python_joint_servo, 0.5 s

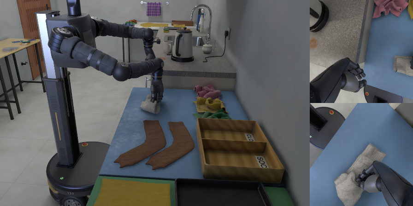R joints 66 6 -84 72 61 -97 -26, 502 -49 33, 2 -76 -65, -2 65 -76, 0, tips 14 42 125, 23 51 126, 4 52 126, -13 47 122, -27 49 110. L joints 65 56 -66 121 78 -100 110, 415 204 155, -37 -44 -82, -52 -63 58, 6, tips 15 -37 125, 21 -57 125, 4 -58 125, -13 -58 121, -28 -60 109. Torso joints 686. Base. Camera 697 -1381 670, -12 89 -43, 99 15 2
right.servo_j([1.147, 0.111, -1.471, 1.263, 1.061, -1.687, -0.456])
right.gripper.move(0.000)
right.move_thumb(0.014, 0.042, 0.125)
right.move_index(0.023, 0.051, 0.126)
right.move_middle(0.004, 0.052, 0.126)
right.move_ring(-0.013, 0.047, 0.122)
right.move_little(-0.027, 0.049, 0.110)
left.servo_j([1.129, 0.986, -1.150, 2.103, 1.357, -1.743, 1.922])
left.gripper.move(0.006)
left.move_thumb(0.015, -0.037, 0.125)
left.move_index(0.021, -0.057, 0.125)
left.move_middle(0.004, -0.058, 0.125)
left.move_ring(-0.013, -0.058, 0.121)
left.move_little(-0.028, -0.060, 0.109)
torso.move(0.686)
base.move(0.000, 0.000, 0.000)

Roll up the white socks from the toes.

right.servo_j([1.147, 0.115, -1.471, 1.265, 1.062, -1.687, -0.459])
right.move_thumb(0.017, 0.061, 0.118)
right.move_index(0.020, 0.040, 0.121)
right.move_middle(0.005, 0.045, 0.123)
right.move_ring(-0.013, 0.046, 0.122)
left.servo_j([1.120, 0.967, -1.151, 2.073, 1.353, -1.727, 1.929])
left.gripper.move(0.007)
